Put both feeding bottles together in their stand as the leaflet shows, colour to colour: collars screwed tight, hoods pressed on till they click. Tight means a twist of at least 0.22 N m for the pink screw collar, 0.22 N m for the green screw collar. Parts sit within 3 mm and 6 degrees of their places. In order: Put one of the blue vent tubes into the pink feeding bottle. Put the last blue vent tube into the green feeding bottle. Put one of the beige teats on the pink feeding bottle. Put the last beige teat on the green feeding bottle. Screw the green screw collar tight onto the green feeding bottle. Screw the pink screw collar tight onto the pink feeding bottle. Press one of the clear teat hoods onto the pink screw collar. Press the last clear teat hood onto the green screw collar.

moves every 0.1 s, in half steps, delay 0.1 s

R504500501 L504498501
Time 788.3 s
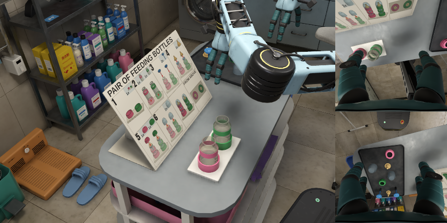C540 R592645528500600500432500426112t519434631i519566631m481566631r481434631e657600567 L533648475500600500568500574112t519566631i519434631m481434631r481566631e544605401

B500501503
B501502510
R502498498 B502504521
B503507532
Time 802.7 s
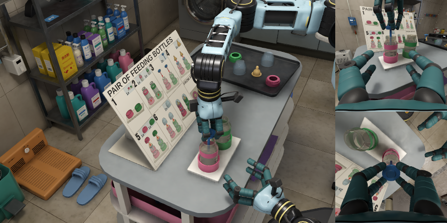C540 R516672427500600500516500401019t519483631i519518630m481518630r481482630e546614497 L535689402440500580580500560072t519544631i519456631m481456631r481544631e629664320

R504530501i501495499m501494498r501505499
R502516500i501495499m501494498r501505499
R502510500i501495499m501494498r501505499
Ri501496498m501494498r501506498
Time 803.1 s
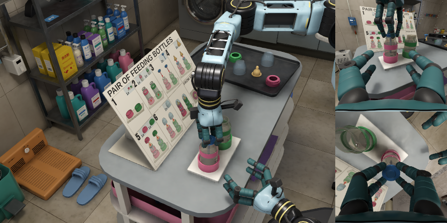C540 R516677427500600500516500401019t519483631i519518631m481518630r481482630e546616497 L535689402440500580580500560072t519544631i519456631m481456631r481544631e629664319

Ri501496498m501495498r501506498
Ri501495498m501494498r501506498
Ri501495499m501494498r501505499
Ri501495499m501494498r501505499
Ri501495499m501494498r501505499
Rt500501499i501498499m501497499r501503499
Rt500501500i500500499m500501500r500501500
R502500502t500498500i500502500m500502500r500498500
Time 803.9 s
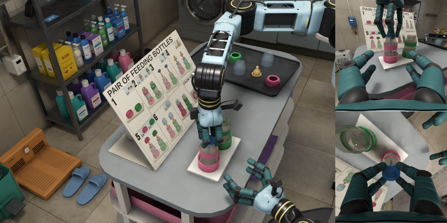C540 R516677427500600500516500401019t519483630i519518630m481518630r481482630e546616497 L535689402440500580580500560072t519544631i519456631m481456631r481544631e629664320

R502498502t500496500i500504500m500504500r500496500
R502482502t500491500i500508500m500508500r500491500
R502456502t500490500i500509500m500508500r500490500
R508434524t500493501i500505501m500505501r500494501
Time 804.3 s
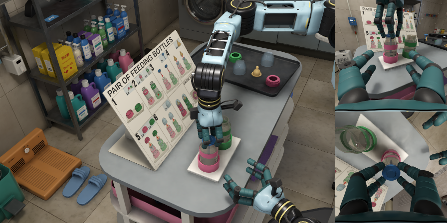C540 R516677427500600500516500401028t519478630i519522630m481522630r481478630e546616497 L535689402440500580580500560072t519544631i519456631m481456631r481544631e629664319

R518428562t500498501
R525446604
R531474633r500501500e541488618
R532500649
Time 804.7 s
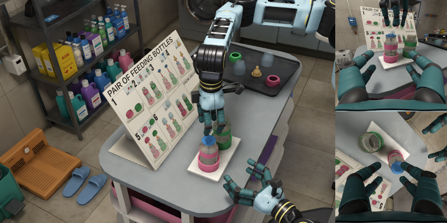C540 R518666435499600500516500401039t519472631i519527631m481527631r481472631e548612506 L535689402440499580580500560072t519544631i519456631m481456631r481544631e629664319

R533514656
R531516655
R529518657
R527518657
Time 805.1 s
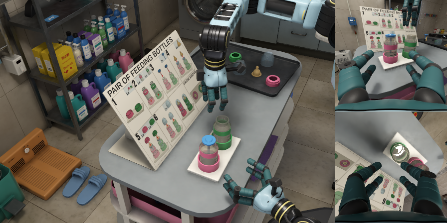C540 R523667460499600499516499401039t519472631i519527631m481527631r481473631e560613528 L535689402440500580580500560072t519544631i519456631m481456631r481544631e629664319

R525518656
R522518658
R520518657
R518518657
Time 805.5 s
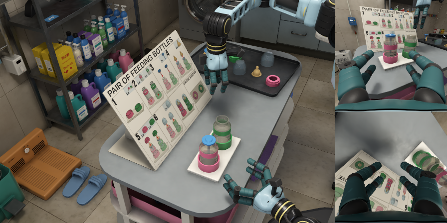C540 R527670486499600499516499401038t519472631i519527631m481527631r481473631e577616544 L535689402440500580580500560072t519544631i519456631m481456631r481544631e629664319

R516518657
R514518658
R512518658
R510518658
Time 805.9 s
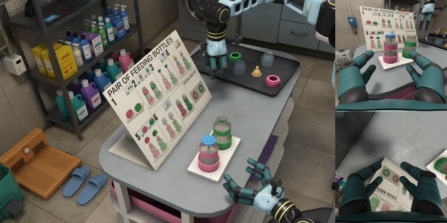C540 R529673512500600499516499401038t519472631i519527631m481527631r481473631e595617552 L535689402440500580580500560072t519544631i519456631m481456631r481544631e629664320

R506518657
R504516659
R502516658e526506504 Le500498500
R500516656
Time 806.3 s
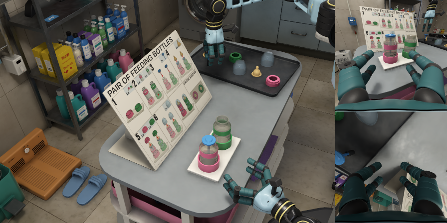C540 R530676539500600499516499401038t519472631i519527631m481527631r481473631e605617554 L535689402440500580580500560072t519544631i519456631m481456631r481544631e629664320

R499516650
R498516633
R498512607
R500506575
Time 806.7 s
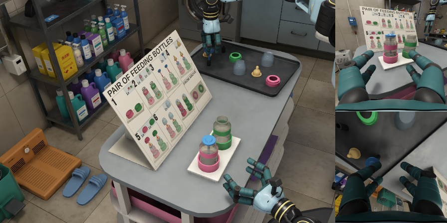C540 R530679564500600498516498401038t519472631i519527631m481527631r481473631e606618554 L535689402440500580580500560072t519544631i519456631m481456631r481544631e629664320

R501502541
hold
hold
hold
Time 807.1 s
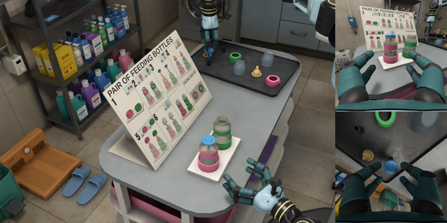C540 R530680574500600499516499401038t519472631i519527631m481527631r481473631e604618554 L535689402440500580580500560072t519544631i519456631m481456631r481544631e629664320

hold
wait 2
R501498496
hold
hold
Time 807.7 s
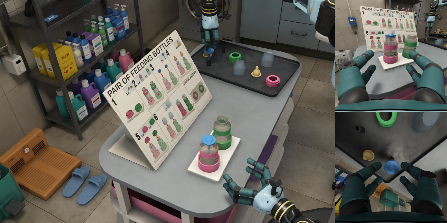C540 R530680574500600500516500401038t519472631i519527631m481527631r481473631e604618554 L535689402440500580580500560072t519544631i519456631m481456631r481544631e629664320

hold
hold
R502516498
R502534498
R502540498
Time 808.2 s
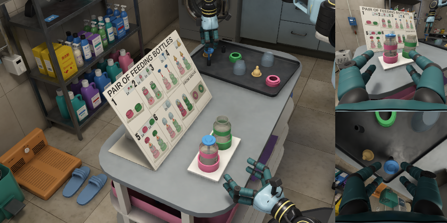C540 R530682573500600500516500401038t519472631i519527631m481527631r481473631e603618554 L535689402440500580580500560072t519544631i519456631m481456631r481544631e629664320

R502534498
R502518498
hold
hold
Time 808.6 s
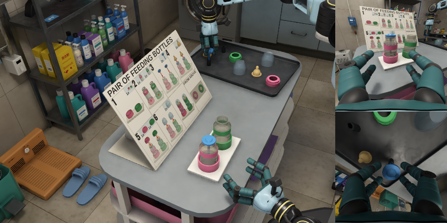C540 R530687573500600500516500401038t519472631i519527631m481527631r481473631e602618554 L535689402440500580580500560072t519544631i519456631m481456631r481544631e629664320

hold
Rt500506500i500494500m500493500r500506500
Rt500512500i500488500m500487500r500512500
Rt500512500i500488500m500487500r500512500
Rt500502499i500496499m500496499r500504499
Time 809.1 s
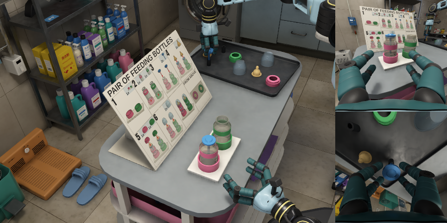C540 R530687573500600500516500401028t519478631i519522631m481522632r481478631e602618554 L535689402440500580580500560072t519544631i519456631m481456631r481544631e629664320

Rt500504498i500493497m500492497r500507497
Ri500492497m500492496
hold
Ri500494498
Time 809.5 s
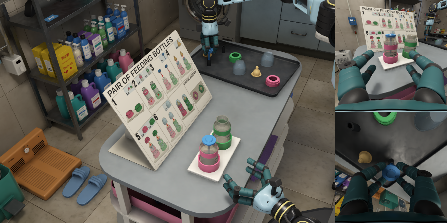C540 R530687573500600500516500401020t519482631i519518631m481518631r481481631e602618554 L535689402440500580580500560072t519544631i519456631m481456631r481544631e629664320

Rm500494498
hold
hold
R502466498
R501434492
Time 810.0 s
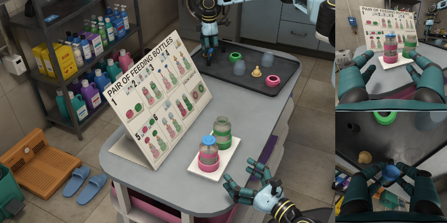C540 R530687573500600500516500401020t519482631i519518631m481517630r481481631e602618554 L535689402440500580580500560072t519544631i519456631m481456631r481544631e629664320

R502410462
R503408423
R503426385
R502448356
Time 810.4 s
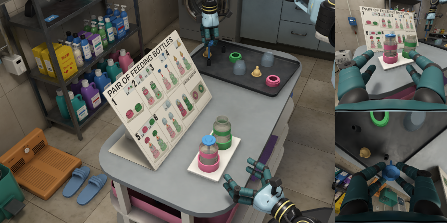C540 R529673566499600500516500401020t519482631i519518631m481517630r481481631e605617554 L535689403440500580580500560072t519544631i519456631m481456631r481544631e629664320

R502466342
R503474336
R505476335
R505476335
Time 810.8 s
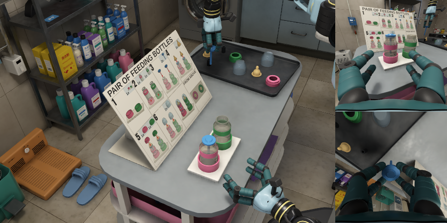C540 R529668541499600501516501401020t519482631i519518631m481517630r481481631e605617554 L535689402440500580580500560072t519544631i519456631m481456631r481544631e629664320

R505476335
R503476334
R503476334e415490472 Le500500500
R503476334e405484462
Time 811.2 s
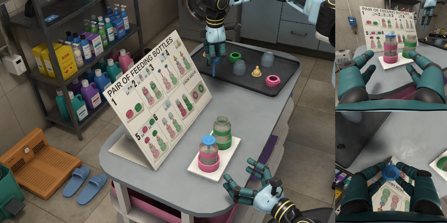C540 R529664513500600501516501401020t519482631i519518631m481517630r481481631e596616553 L535689402440500580580500560072t519544631i519456631m481456631r481544631e629664320

R503474334e398480453
R505476335e394474440
R505476335e392474427
R505476335
